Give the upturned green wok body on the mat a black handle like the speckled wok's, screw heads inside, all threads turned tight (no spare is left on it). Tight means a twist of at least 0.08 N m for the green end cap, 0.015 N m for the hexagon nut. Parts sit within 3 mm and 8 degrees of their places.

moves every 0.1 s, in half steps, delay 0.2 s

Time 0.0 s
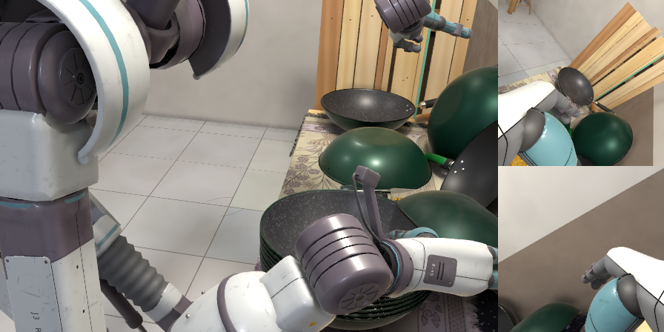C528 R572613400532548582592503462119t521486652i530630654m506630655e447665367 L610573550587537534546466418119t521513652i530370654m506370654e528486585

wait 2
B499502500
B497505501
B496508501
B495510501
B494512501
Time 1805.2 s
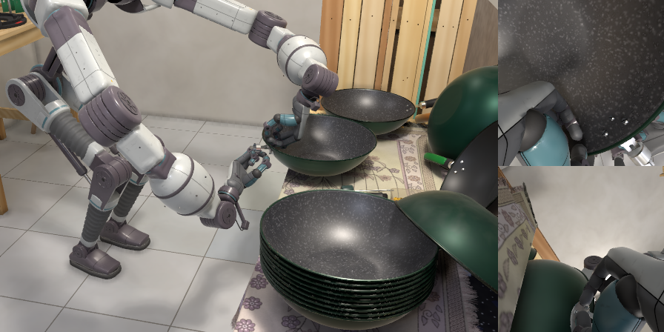C528 R516682619578442525468499595000t524543633i527573635m509554591e418622546 L518676636408540500463414466000t524456633i527427635m509446593e520614735

R494498491489504496500 Li500500501
R497500496
hold
hold
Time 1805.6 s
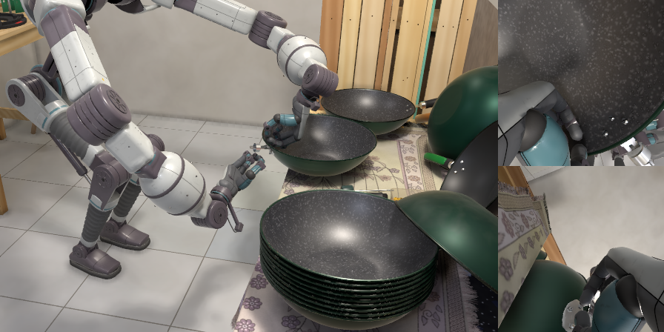C528 R514682616577442527474510596001t524543633i527573635m509554593e415620543 L517676636408540500462414466000t524456633i527427635m509446593e521614735

hold
R493500483487504496500 L509488506e511472502
R483500467472508493500 L517476513e516454507
R479496457466510493500 L520468518500500500500e513460516
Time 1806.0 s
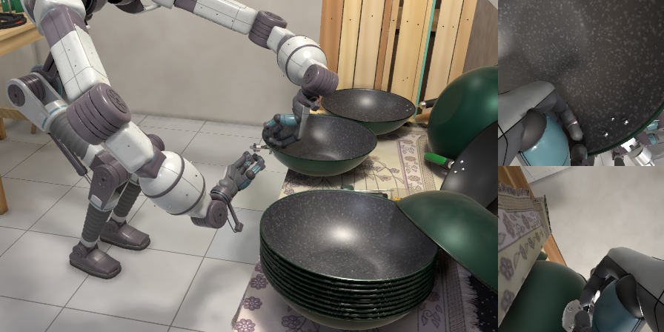C528 R514683616577442527474511596001t524543633i527573635m509554593e414619542 L518676636408540501463414466000t524456633i527427635m509446593e521612735

R484496460464510493500 L515472524
R492494461464508493500 L514474530
R500488459464508493500 L512472530
R504486460464508491500 L510472531e507470527
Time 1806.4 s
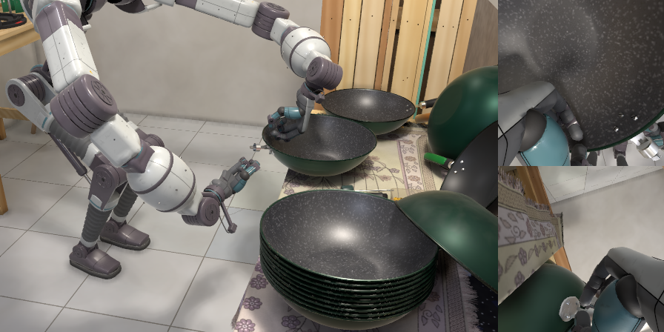C528 R510682608576446536483536592001t524543633i527573635m509554593e406609534 L521669640408540501463414466000t524456633i527427636m509446593e523606740

R507484462465506491500 L510472531e510456529
R508480468466506493500 L510472531e508462529
R505478475464506493500 L510476531
R503474483464504493500 L506486519
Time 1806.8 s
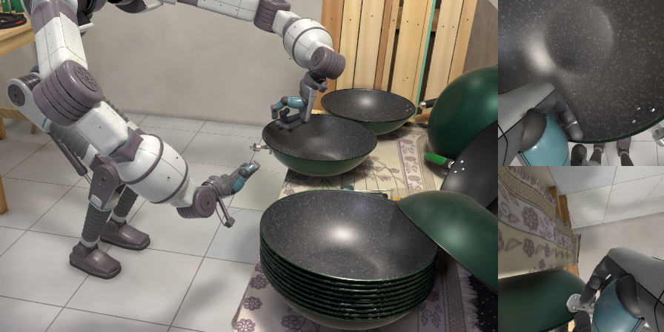C528 R511679600575452547492563577001t524543633i527573635m509554593e401600529 L524663648408540500462414466000t524456633i527427636m509446593e525598746

R503472485466504493500
R507472482465504491500
R512472477464504491500
R519470472464502493500
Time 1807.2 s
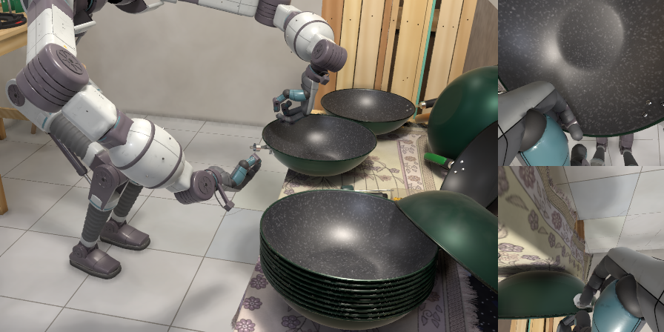C528 R512674596574461556499581558001t524543633i527573635m509554593e395590525 L525661651408539501463414466000t524456633i527427636m509446593e525597748

R527468470464502493500
R531470469464502493500
R531474469464502493500 L500500500
R533478471464500493500e519452502
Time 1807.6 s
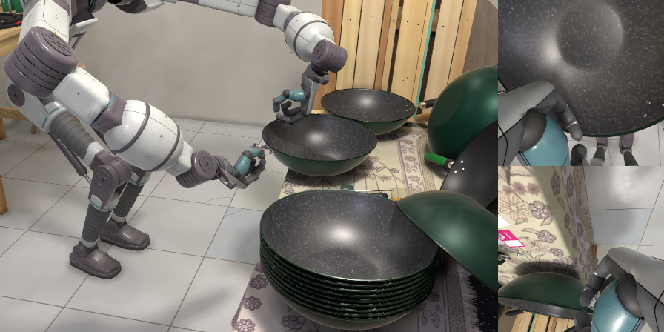C528 R517668591573473563505594534001t524543633i527573635m509554593e394580524 L525661650408539501463413466000t524456633i527427636m509446593e525597748

R534480475464500493500e525444505
R536478476464500493500e535442509
R536482478464502493500e535444511
R540484478464502495500
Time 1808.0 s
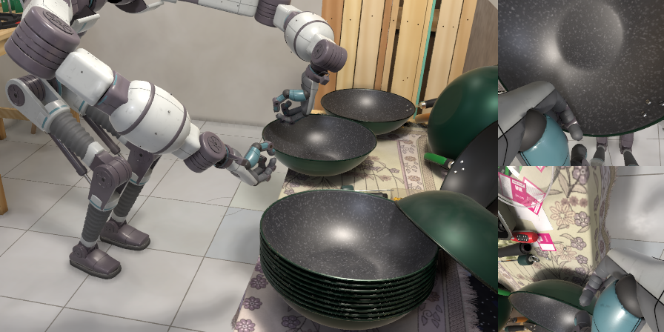C528 R523665586572486568510599510001t524543633i527573635m509554593e398569525 L525661650408539501463414466000t524456633i527427636m509446593e525597748

R541488480465500497500
R541488482464500495500e538456517
R541490482462500495500
R544490483463500497500
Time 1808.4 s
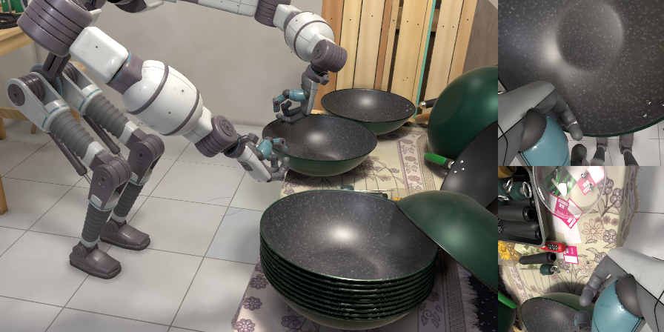C528 R532662581571501570515598484001t524543633i527573635m509554593e407558528 L525661650408539501463414466000t524456633i527427636m509446593e525597748

R546490485463500497500
R544494487463500497500
R545494489463500497500e537486521
R545496491463500499500e535490520
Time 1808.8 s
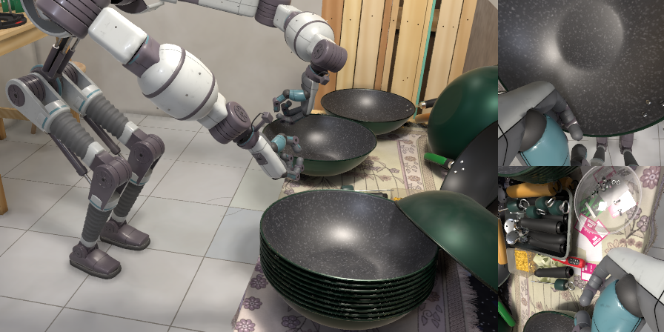C528 R541661577571519568518589457001t524543633i527573635m509554593e416551533 L525661650408539501463414466000t524456633i527427636m509446593e525597748

R545500491463500499500
R545498491463500499500e535500520
R545500491464500501500e537504521
R545500493464500501500e539508523
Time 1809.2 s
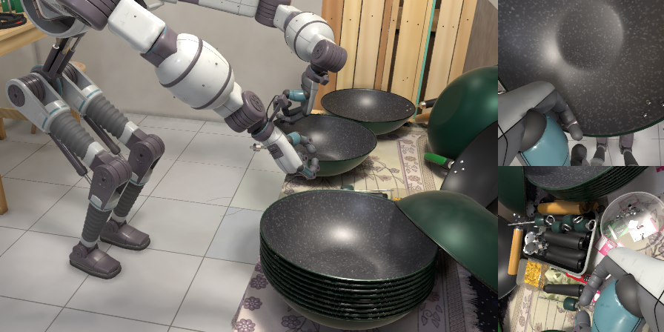C528 R551662574570536561519573435001t524543633i527573635m509554593e424550537 L525661650408539501463414466000t524456633i527427636m509446593e525597748

R544504495464500501500e535516520
R544504497464502501500e537522521
R542502496464502501500e540518525
R540506498464502503500e542526526
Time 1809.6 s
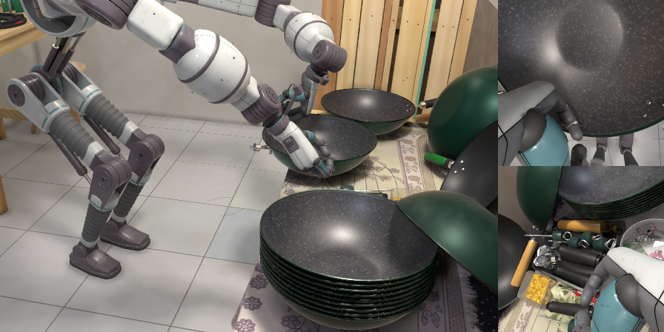C528 R560662572569552550519553417001t524543633i527573635m509554593e432552542 L525661650408539501463414466000t524456633i527427636m509446593e525597748

R540504498464502503500e540526527
R538504498462504504500e540530529
R536506499462504505500e541532531
R533508502464504505500e541534533
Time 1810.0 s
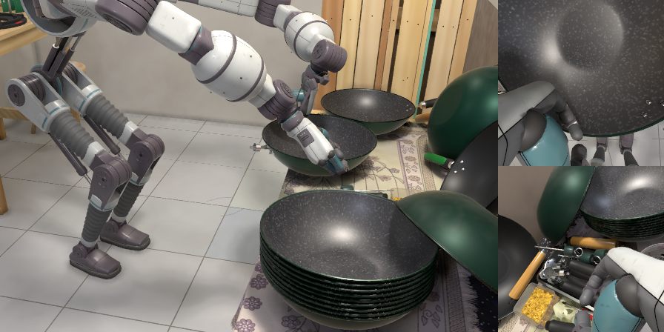C528 R570664570568567530517525405001t524543633i527573635m509554593e441557548 L525661650408539501463414466000t524456633i527427636m509446593e525597748

R531506500466504505500e539532533
R519506502478504502500e525520524
R506502501e510512508
hold
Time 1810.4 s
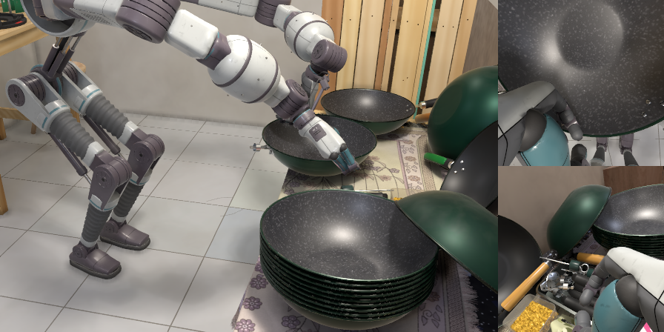C528 R576666569566574513515505401001t524543633i527573635m509554593e449563554 L525661650408539501463414466000t524456633i527427636m509446593e525597748

hold
hold
Rt500496505i499506507m500500505
Rt500482516i497523518m499502524
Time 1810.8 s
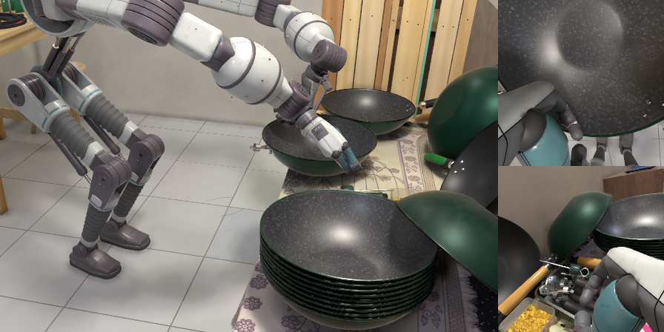C528 R576666569566574512514504401001t524543633i527573635m509554593e449564554 L525661650408539501463414466000t524456633i527427636m509446593e525597748

Rt501460520i499542519m497527550
Rt498455514i503546510m497567554
Rt499465504i505530501m498565536
Rt497479498i505513499m500545512
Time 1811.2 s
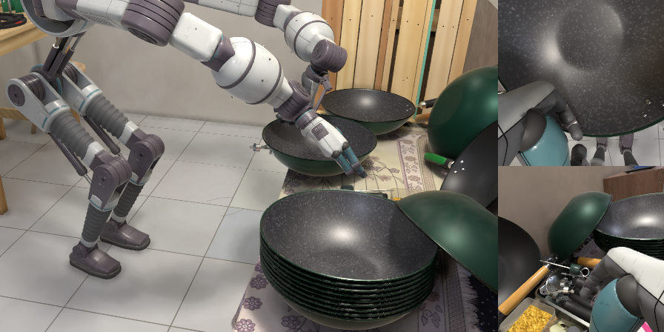C528 R576666569566574512514504401087t524501654i526620655m505595651e449564554 L525661650408539501463414466000t524456633i527427636m509446593e525597748

Ri503506499m501522501
Ri501503499
hold
R502502502500500502500t500506501i500496501m500495500
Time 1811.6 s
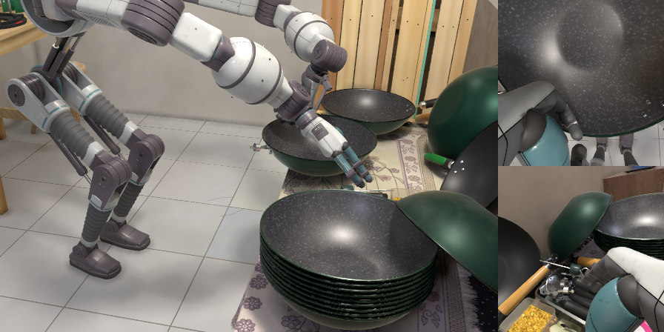C528 R576666569566574512514504401119t522487652i530629654m506628655e449564554 L525661650408539501463414466000t524456633i527427636m509446593e525597748

R505506503499500504500t500510501i500493501m500491499
R507510507t500512501i500490501m500489500
R510512508499500504500t500511500i500489500m500490500
R510510508497500505500t500511500i500490500m500490500
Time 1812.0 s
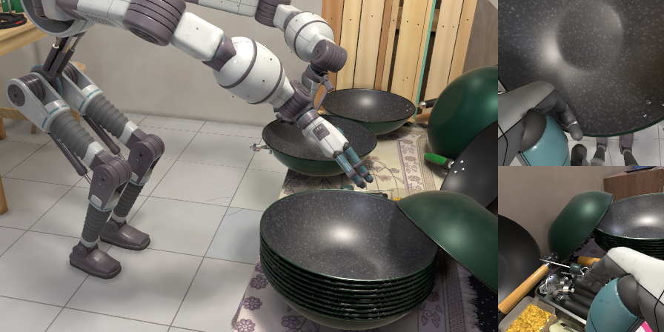C528 R577668570564576511514503401102t522498653i530620655m506620654e450564555 L525661650408539501463414466000t524456633i527427636m509446593e525597748

R509510506497500505500t500511500i500490500m500489500e510512510
R507512507499500506500t500511500i500490500m500489500e507520507
R507512507499500506500t500511500i500489500m500489500e505522505
R509510506497500505500t500510500i500489500m500489500e507522507
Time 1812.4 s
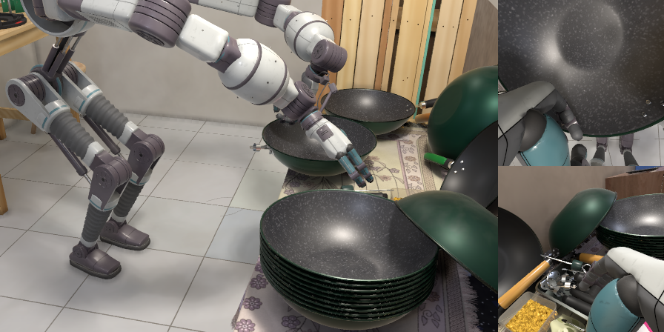C528 R579670572561578511514503401079t522509653i530609655m506608655e452567558 L525661651408539501463414466000t524456633i527427636m509446593e525597748

R507512507497500505500t500510500i500489500m500489500e510514510
R507514507t500509500i500489500m500488500e513508514
R507512507498502502500t500509500i500489500m500489500
R505514507t500507500i500495500m500495500
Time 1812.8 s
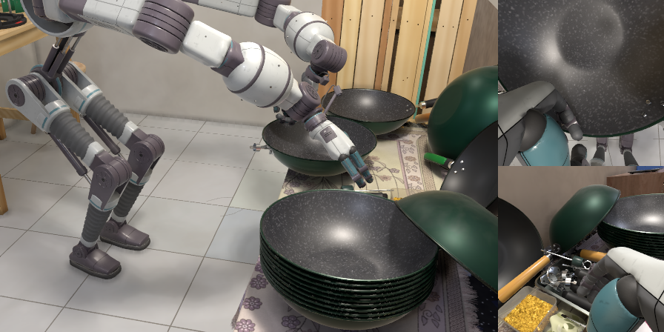C528 R581673573559580509513501401050t522523653i530593655m506592655e454570560 L525661650408539501463414466000t524456633i527427636m509446593e525597748

R507512505500500502500t500502500i500496500m499497500
R507512505t500503500
R505512507498500502500t500502499i500496499m500497499
R504512507t499500500i500499500m500499500
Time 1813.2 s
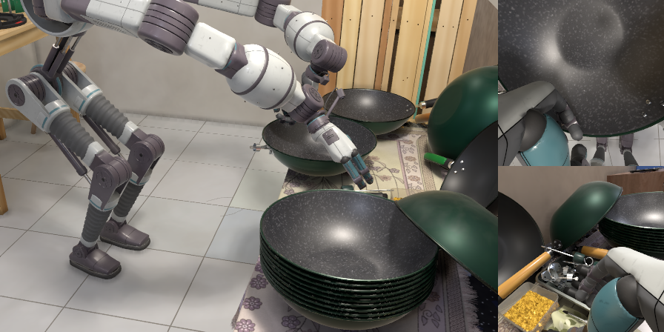C528 R582675574558581509513502401041t522527653i530588655m506588655e456572562 L525661650408539501463414466000t524456633i527427636m509446593e525597748

R505512505498500502500t500501500
R505514505
R505514507t500501500
R505514507498500502500
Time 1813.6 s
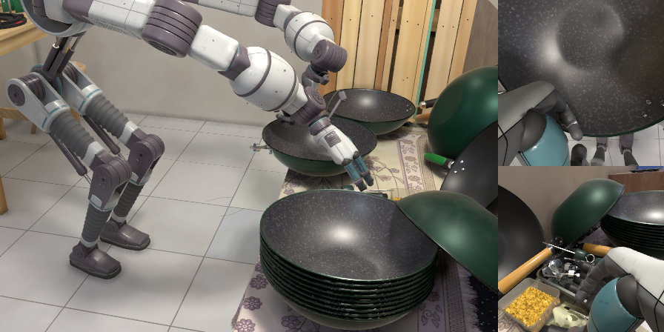C528 R583678575556582508513501401038t522529653i530587655m506587655e458574564 L525661650408539501463414466000t524456633i527427636m509446593e525597748

R505512505
R505512505
R505514505500500502500
R505514507
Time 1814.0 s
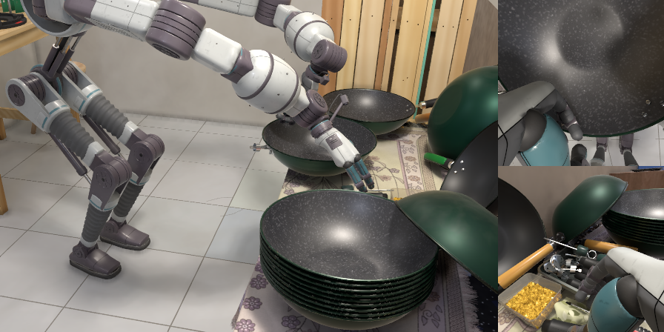C528 R584681577555583508513500401038t522529653i530587655m506587655e460576566 L525661650408539501463414466000t524456633i527427636m509446593e525597748

R505512507498500502500
R503510505
R500506502
R500502500
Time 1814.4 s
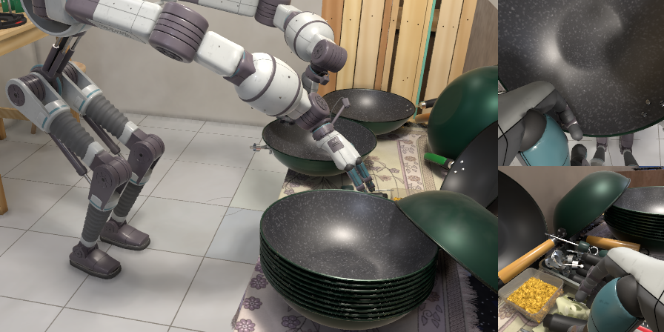C528 R585684578554584507513500401038t522529653i530587655m506587655e461578569 L525661651408539501463414466000t524456633i527427636m509446593e525597748

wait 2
R500502500
R502506500
R504510499
R504510499
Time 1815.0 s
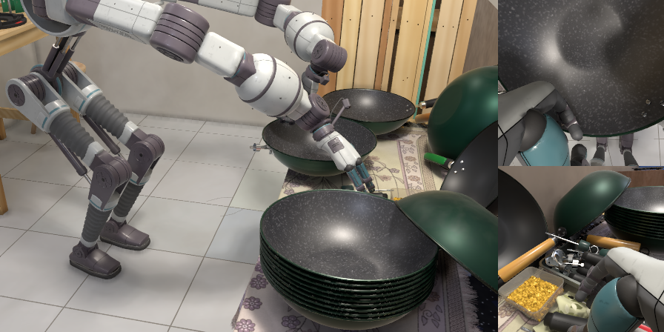C528 R585685578554584507513500401038t522529653i530587655m506587655e461579569 L525661650408539501463414466000t524456633i527427636m509446593e525597748

R502510502
R502512502
R504512499
R504512499
